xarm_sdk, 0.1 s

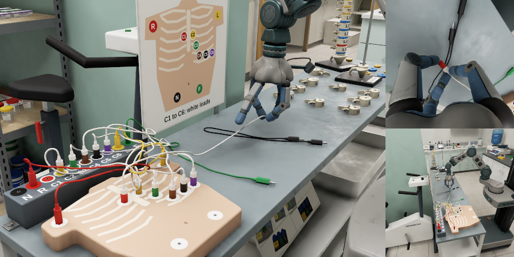R 523 -261 72, 1 7 -100, 8 99 8, 144, tips 0 -44 158, 10 0 154, 0 119 142, -10 0 154. Base. Camera 35 651 459, 58 -72 -39, -78 -63 0
arm.set_servo_cartesian([523.4, -261.2, 71.8, 175.7, 0.3, 175.2])
arm.set_gripper_position(764)
arm.move_thumb(0.0, -44.5, 158.1)
arm.move_index(10.1, 0.0, 153.8)
arm.move_middle(0.0, 118.7, 142.2)
arm.move_ring(-10.0, 0.0, 153.7)
base.move(0.0, 0.0, 0.0)

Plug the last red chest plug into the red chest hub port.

arm.set_servo_cartesian([523.3, -261.3, 71.7, 175.7, 0.3, 175.2])
arm.set_gripper_position(715)
arm.move_thumb(0.0, -35.3, 160.8)
arm.move_index(-0.3, 0.0, 147.9)
arm.move_ring(0.3, 0.0, 147.9)
